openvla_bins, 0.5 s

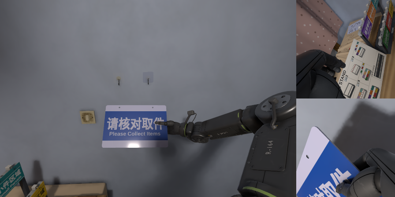R 41 118 653, -99 -13 -7, -8 12 99, 0, tips 14 35 103, 17 44 105, 5 42 103, -10 39 101, -22 39 91. L -432 364 -148, 2 95 31, 77 18 -62, 81, tips 13 10 103, 18 -89 104, 3 -90 105, -11 -90 102, -24 -88 86. Base. Head -50 18. Camera 873, -2 -95 -31

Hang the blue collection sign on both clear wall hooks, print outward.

114 73 167 140 130 123 0 128 128 128 128 128 128 128 128 128 128 128 128 128 128 128 128 128 128 128 128 128 255 128 128 128 128 128 128 128 128 128 128 128 128 128 128 128 128 128 128 128 128
